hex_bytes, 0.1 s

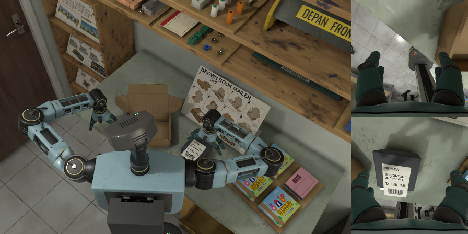R 203 1420 848, -1 100 1, 89 1 -46, 112, tips 19 -83 121, 19 84 120, -19 85 119, -19 -85 119. L -302 1421 944, 1 100 0, 100 -1 1, 112, tips 19 66 131, 19 -67 132, -19 -66 131, -19 66 131. Base. Camera 1541, 3 82 58, 100 -4 0

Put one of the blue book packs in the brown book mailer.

82D9577FB81B7FE8AD0008007FF80D800800800800800800800800800801804800800800800000800800800800800800800800800800800800800800800
